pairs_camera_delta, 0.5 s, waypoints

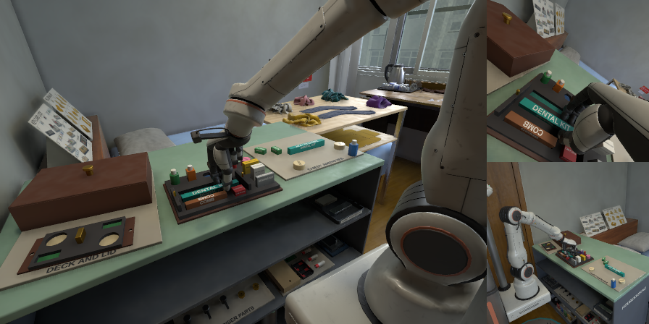R -61 60 740, 3 89 46, -42 -41 81, 22, tips 21 44 176, 34 87 179, 9 88 178, -14 61 80, -31 60 72. Base. Camera 419, -5 -90 -44

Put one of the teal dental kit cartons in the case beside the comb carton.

position x=+4 y=-29 z=-9 grip=+8 thumb thumb_x=+0 thumb_y=-4 thumb_z=+0 index index_x=-1 index_y=+5 index_z=-1 middle middle_x=+0 middle_y=+3 middle_z=+0 ring ring_x=+0 ring_y=-2 ring_z=+11 little little_x=+2 little_y=-4 little_z=+12 | base forward=+0 left=+0 turn_left=+0.0
